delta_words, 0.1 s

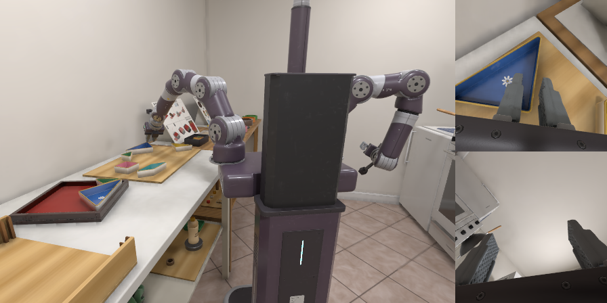R 661 294 1049, 37 9 93, -82 -44 37, 94. L -425 299 1303, -42 70 57, 85 10 51, 25. Base. Camera 382, 0 27 96, 100 0 0

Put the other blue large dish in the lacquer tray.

R right 0 tipaway 0 L right 3 down 1 away 5 cw 1 B500500500
